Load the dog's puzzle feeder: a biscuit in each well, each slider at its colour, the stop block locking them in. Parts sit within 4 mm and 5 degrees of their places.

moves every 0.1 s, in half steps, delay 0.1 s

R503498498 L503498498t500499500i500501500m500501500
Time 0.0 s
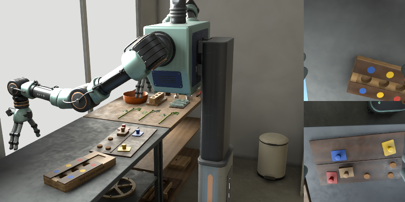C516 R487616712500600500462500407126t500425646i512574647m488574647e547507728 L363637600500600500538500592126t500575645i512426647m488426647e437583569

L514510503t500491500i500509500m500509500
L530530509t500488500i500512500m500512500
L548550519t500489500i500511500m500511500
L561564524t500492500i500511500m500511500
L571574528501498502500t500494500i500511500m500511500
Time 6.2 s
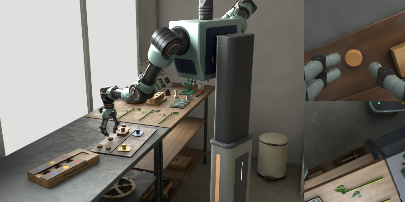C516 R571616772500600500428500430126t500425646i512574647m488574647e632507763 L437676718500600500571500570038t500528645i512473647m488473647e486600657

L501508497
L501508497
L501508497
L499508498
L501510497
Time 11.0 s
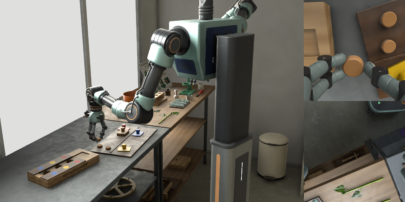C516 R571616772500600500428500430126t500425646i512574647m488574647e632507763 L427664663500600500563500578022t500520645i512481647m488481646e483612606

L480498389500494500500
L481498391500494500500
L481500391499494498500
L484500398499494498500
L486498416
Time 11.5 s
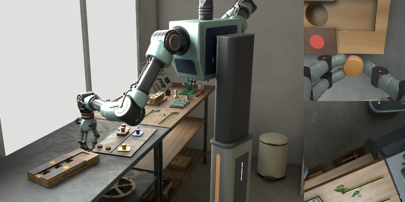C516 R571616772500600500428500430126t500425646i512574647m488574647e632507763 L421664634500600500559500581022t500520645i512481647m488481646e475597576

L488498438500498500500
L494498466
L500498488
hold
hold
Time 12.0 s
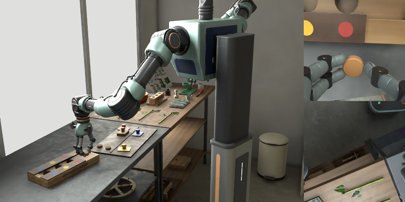C516 R571616772500600500428500430126t500425646i512574647m488574647e632507763 L420664626500600500558500581022t500520645i512481647m488481646e472590568

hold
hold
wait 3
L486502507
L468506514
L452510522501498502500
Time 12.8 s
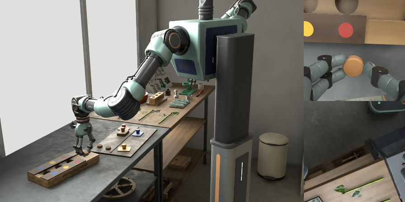C516 R571616772500600500428500430126t500425646i512574647m488574647e632507763 L417664627500600500558500581022t500520645i512481647m488481646e472593572

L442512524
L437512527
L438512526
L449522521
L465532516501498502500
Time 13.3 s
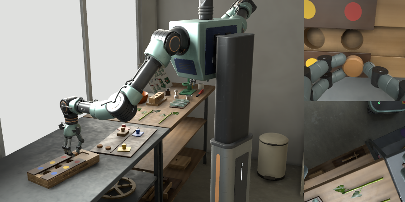C516 R570616772500600500428500430126t500425646i512574647m488574647e632507763 L402668634500600500557500582022t500520645i512481647m488481646e467599591

L483534507
L496528501t500494498i500505498m500505498
L502516499t500498500i500502500m500502500
Lt500501500i500499500m500499500
Lt500502500i500498500m500498500
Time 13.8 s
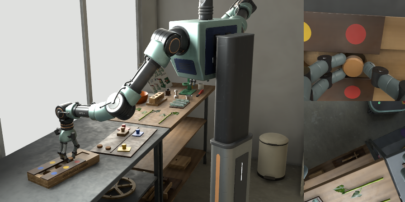C516 R571616772500600500428500430126t500425646i512574647m488574647e632507763 L398675636500600501557499582023t500521646i512480647m488480647e466601596

Lt500503500i500496500m500497500
Li500497500m500497500
hold
hold
hold
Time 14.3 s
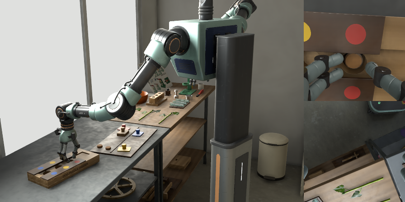C516 R571616772500600500428500430126t500425646i512574647m488574647e632507763 L398675636500600501557500582030t500524646i512477647m488477647e466601596

hold
L502474499t500504500i500496500m500497500
L508452504
L526446528i500497500m500497500
L547454553
L561470570
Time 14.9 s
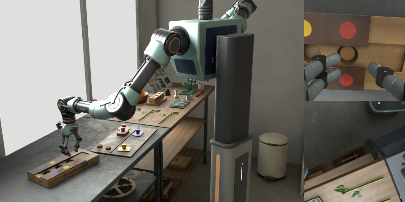C516 R570616772500600500428500430126t500425646i512574647m488574647e632507763 L403666641499600501557500582037t500528646i512473647m488473647e468601594

L564486575
L564494580
L564496580
L565498577499502498500
L564500575
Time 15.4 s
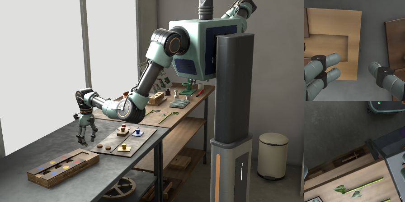C516 R571616772500600500428500430126t500425646i512574647m488574647e632507763 L420664663500600500557500582038t500528646i512473647m488473647e478610608

L564504575500500500500
L562510576
L558524570
L549540561
L534548537
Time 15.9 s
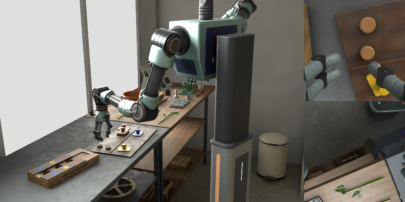C516 R571616772500600500428500430126t500425646i512574647m488574647e632507763 L436669682500600500557500582038t500528646i512473647m488473647e492615625

L517544518
L505526504
L502510499
hold
hold
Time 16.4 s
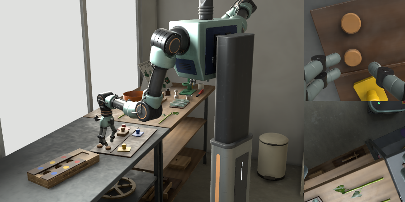C516 R571616772500600500428500430126t500425646i512574647m488574647e632507763 L438676685500600500557500582038t500528646i512473647m488473647e494615628

hold
hold
L498498497
hold
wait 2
L501514497
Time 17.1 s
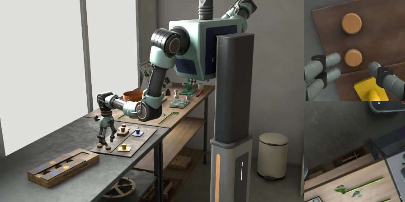C516 R571616772500600500428500430126t500425646i512574647m488574647e632507763 L438676685500600500557500582038t500528646i512473647m488473647e494615628

L501530497t500495500i500505500m500505500
L501534497
L499528498t500494500i500506500m500505500
L501518497t500495500i500506500m500505500
Lt500495500i500506500m500505500
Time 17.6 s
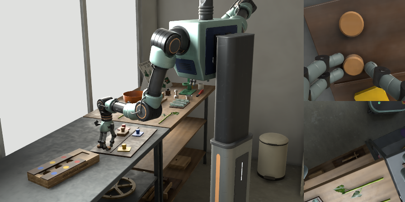C516 R571616772500600500428500430126t500425646i512574647m488574647e632507763 L438683685500600500557500582026t500522646i512479647m488479647e494615628

Lt500497500i500506500m500505500
Lt500498499i500502499m500502499
Lt500494497i500504498m500503498
Lt500491497i500506498m500505498
L501496497t500490497i500507498m500506498
L501472497
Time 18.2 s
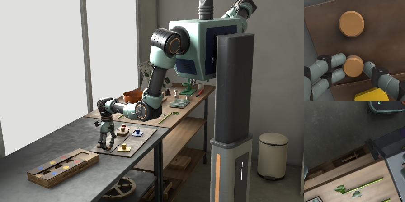C516 R571616772500600500428500430126t500425646i512574647m488574647e632507763 L438683685500600500557500582022t500520645i512480647m488480646e494615628

L497446495t500492497m500507498
L483426478
L468424459499502498500
L453438440
L439458425500502500500
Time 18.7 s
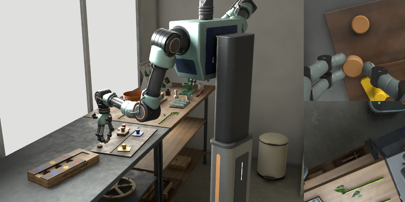C516 R571616772500600500428500430126t500425646i512574647m488574647e632507763 L433667679500600500558500582022t500519645i512480647m488480646e488614621

L435482419500502500500
L430492415
L432498415500502500500
L431498416500504500500
L433498417
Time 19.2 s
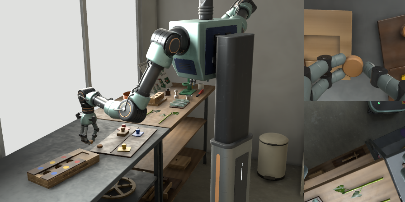C516 R571616772500600500428500430126t500425646i512574647m488574647e632507763 L415664657500600500559500580022t500519645i512480647m488480646e473607603

L432498415500502500500
L432498415
L431498416501502502500
L433498420
L436498420500502500500
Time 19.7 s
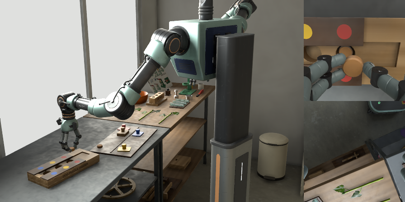C516 R571616772500600500428500430126t500425646i512574647m488574647e632507763 L399664638500600500561500579022t500519645i512480647m488480646e465598593

L446498432
L458498446
L477498469499502503500
L495498489
hold
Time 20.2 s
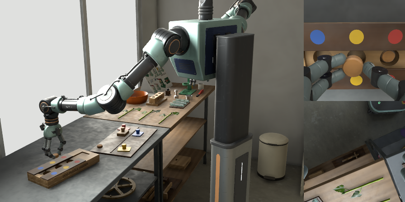C516 R570616772500600500428500430126t500425646i512574647m488574647e632507763 L385664622500600500562500578022t500519645i512480647m488480646e458592591

hold
hold
hold
L503498501
hold
hold
